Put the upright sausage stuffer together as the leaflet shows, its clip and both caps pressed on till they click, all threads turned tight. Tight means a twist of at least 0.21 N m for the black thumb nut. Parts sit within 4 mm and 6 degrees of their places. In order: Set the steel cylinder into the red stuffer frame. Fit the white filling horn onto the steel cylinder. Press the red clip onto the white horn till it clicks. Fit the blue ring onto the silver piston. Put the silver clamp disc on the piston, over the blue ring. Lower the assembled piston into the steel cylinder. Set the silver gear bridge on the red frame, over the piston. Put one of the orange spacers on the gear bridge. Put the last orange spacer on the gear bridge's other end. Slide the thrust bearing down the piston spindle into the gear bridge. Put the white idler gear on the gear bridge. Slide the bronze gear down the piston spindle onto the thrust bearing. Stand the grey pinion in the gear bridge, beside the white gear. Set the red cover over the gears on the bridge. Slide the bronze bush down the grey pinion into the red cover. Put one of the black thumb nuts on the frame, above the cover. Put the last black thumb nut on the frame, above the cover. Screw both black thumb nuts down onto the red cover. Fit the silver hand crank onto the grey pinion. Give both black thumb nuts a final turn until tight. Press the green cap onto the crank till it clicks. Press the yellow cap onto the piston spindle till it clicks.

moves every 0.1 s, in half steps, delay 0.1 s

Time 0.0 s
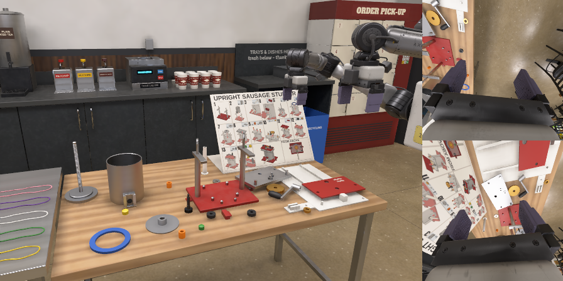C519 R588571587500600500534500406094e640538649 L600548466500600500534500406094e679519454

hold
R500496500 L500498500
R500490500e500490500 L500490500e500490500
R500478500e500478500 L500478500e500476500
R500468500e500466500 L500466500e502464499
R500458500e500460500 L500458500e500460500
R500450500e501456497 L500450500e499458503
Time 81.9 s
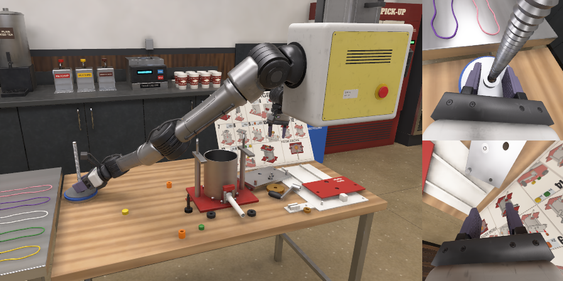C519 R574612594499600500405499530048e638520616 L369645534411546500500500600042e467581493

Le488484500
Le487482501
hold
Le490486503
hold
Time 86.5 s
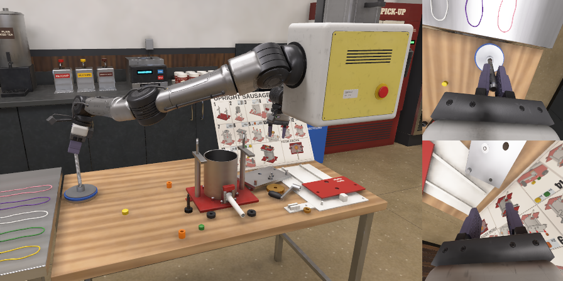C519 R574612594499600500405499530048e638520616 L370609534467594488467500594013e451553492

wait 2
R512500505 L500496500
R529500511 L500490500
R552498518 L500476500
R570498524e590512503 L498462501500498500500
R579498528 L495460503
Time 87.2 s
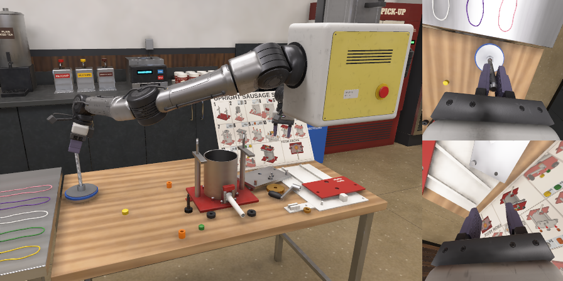C519 R584612597499600500405499530048e650520617 L371606534468594488466501594013e451552491

R579500528499500498500e598516493 L497464502
R560498523e577514492
R538502513e549514492 L497486499
R515502505e521504497
R504500502e506500499
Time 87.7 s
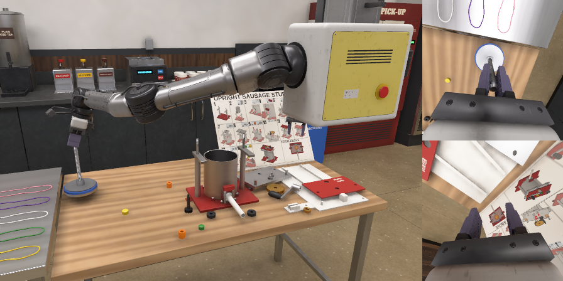C519 R598612602500600500405500530048e666523615 L371602534467594488466500594013e450551489

Re502504499
hold
hold
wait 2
R497500502 L497492502
L495492503
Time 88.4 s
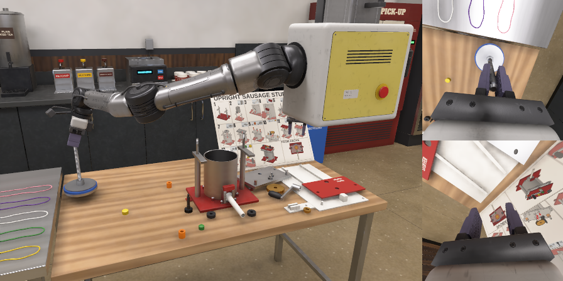C519 R599612602500600500405500530048e667523615 L371602534467594488466500594013e450551490

R496500500
hold
hold
hold
B500500503
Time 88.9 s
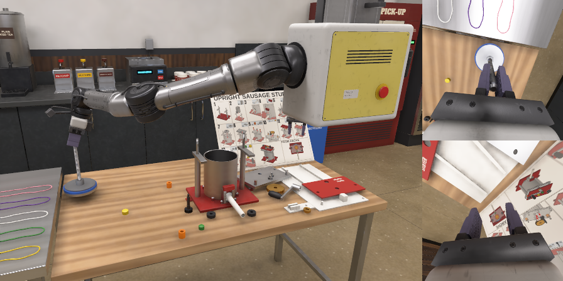C519 R598612602500600500405500530048e667523615 L370602534467594488466500594013e450551490

B500500513
B501500528
B501500543
B500500556
L494492494498500501500 B499499565
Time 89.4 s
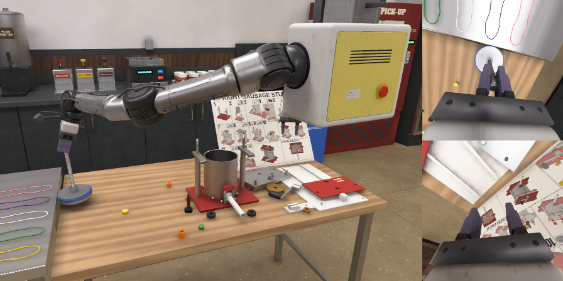C519 R588611602500600500402500521048e658523620 L368602514470594487458499591013e451551480

B500499572
L493490492 B500499575
B500500574
B500500571
B500500565
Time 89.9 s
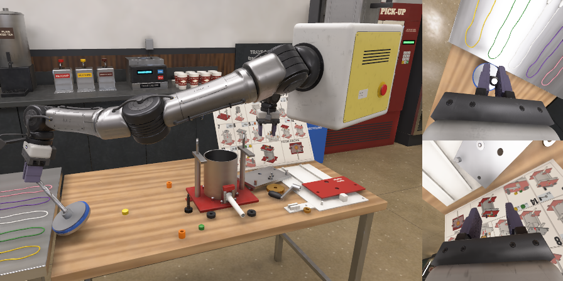C519 R561612596500600500400500495048e624523631 L372602453476595480436500577012e459551443

B500500555
B500500543
B500500528
B500499513
hold
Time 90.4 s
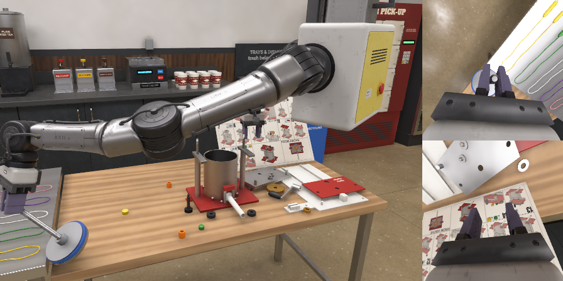C519 R545612588500600500402500479048e598523633 L381602416480595475425501566013e471551418

hold
hold
hold
hold
L505484513500504500500
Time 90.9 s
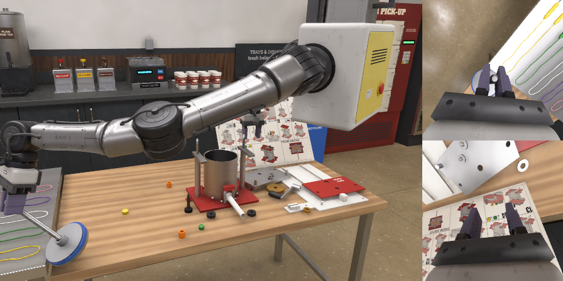C519 R545612588500600500402500479048e598523634 L381602416480594474425502566013e471550418

L515474529501508497500
L532460551503516494500
L547448572505522488500
L556440588506526487500
L558438594506526487500
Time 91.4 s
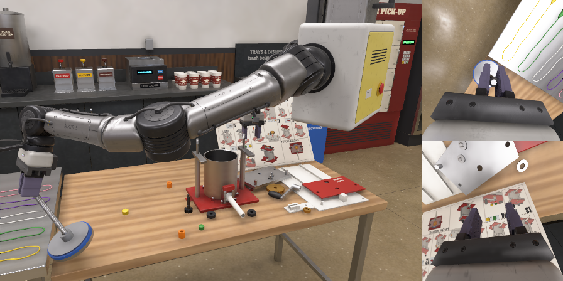C519 R545612588500600500402500479048e598523634 L389594428479595475434505575013e474549411

L560436594506526487500
L561434596505528485500
L560436594506530487500
L560438594505532488500
L564440592505536488500
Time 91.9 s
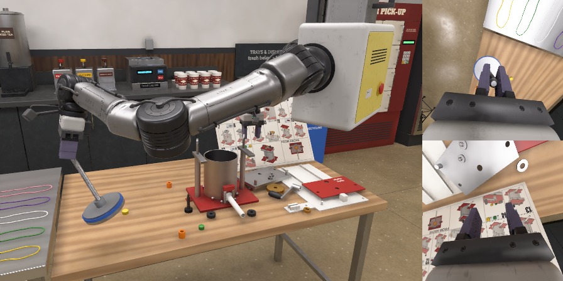C519 R545612588500600500402500479048e598523634 L405579452482597482456508589013e475546408

R498500501 L565440591505540485500
L568440592508542486500e484486524
L568438592506544487500e482470520
L569438589506546487500e478460525
L569438589506546487500e476458530
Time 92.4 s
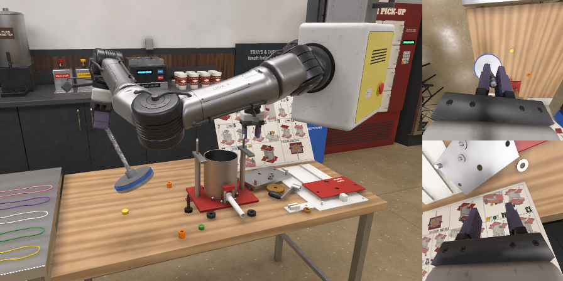C519 R545612589500600500402500479048e598523634 L422565476485598491492507599013e472543413

L570440591506546487500e476460538
L570438591505546488500e474458546
L570438591506546490500e474456550
L570438591507546491500e474454559
L571440593507546491500e476458565
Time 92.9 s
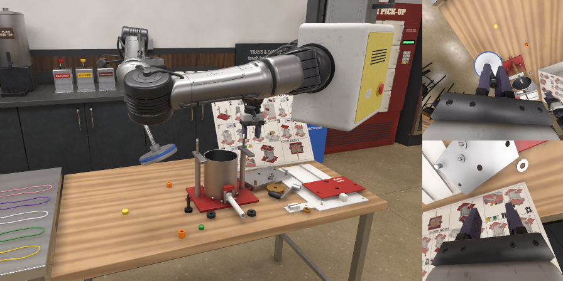C519 R545612588500600500402500479048e598523634 L442549501489599503537501593013e464530425

L572444595505548492500e477454567
L575456593506548494500e481466567
L579466591507548496500e484480575
L583474593507548496500
L583480593508548498500
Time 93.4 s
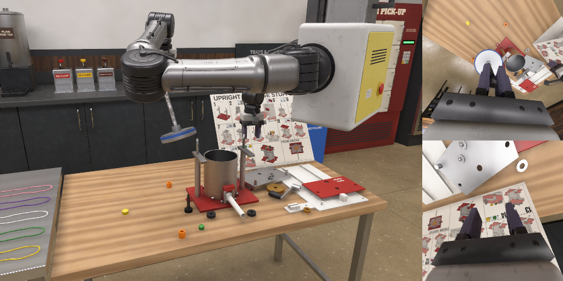C519 R544612588500600500402500479048e598523634 L460541523494599512569495572013e460524439

L583480593509550499500
L583482590507548500500
L586486586507548500500
L589492580508548502500
L591506565509546504500e508502569
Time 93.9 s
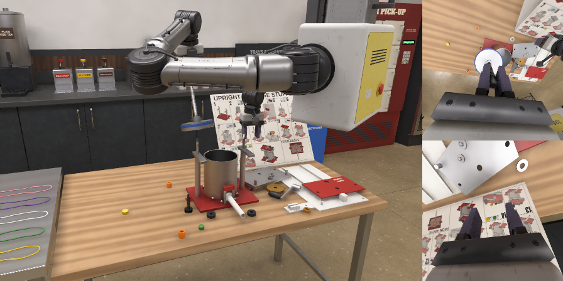C519 R544612588500600500402500479048e598523634 L482538547499597522594493534013e459524462

L590520542509544504500
L582540505508540505500
L570560473508538505500
L560570453505534504500
L551566449505530504500
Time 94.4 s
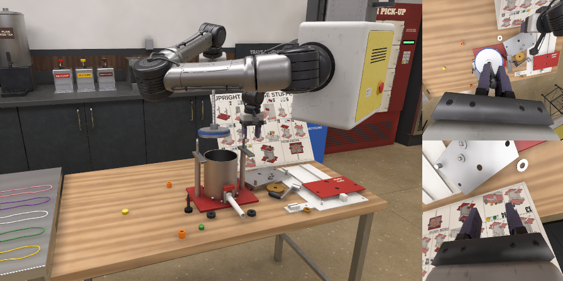C519 R545612588500600500402500479048e598523634 L503549551504595532600497496013e461530471

L535546461502522503500
L520526474499514503500
L507508489498506501500
hold
hold
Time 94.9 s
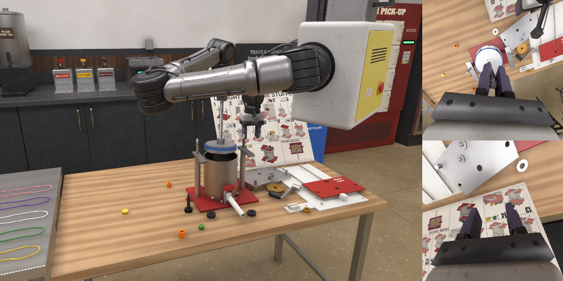C519 R544612588500600500402500479048e598523634 L510559544506594534598500482013e461538465

hold
hold
L500494500
L502496499
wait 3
L499498498500500500500
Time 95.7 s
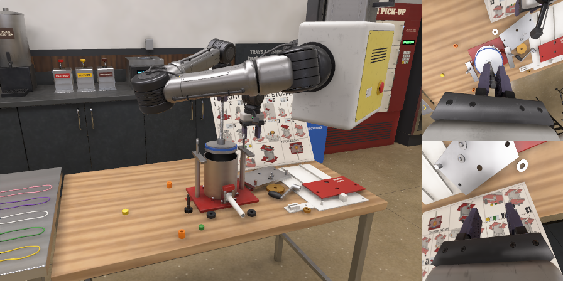C519 R544612588500600500402500479048e598523634 L511559544506594534598500482013e461538465

L497502495502500499500
L497510490506500499500
L495516487508500498500
L496516489
L497514495499500498500
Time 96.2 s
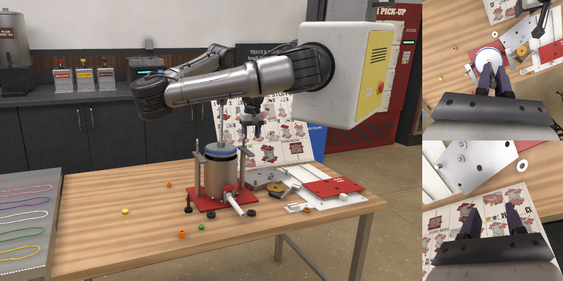C519 R544612588500600500402500479048e598523634 L510562542507592540598500482013e461541460

L497512499
L498512501502500499500
L499508498
L499504498
hold
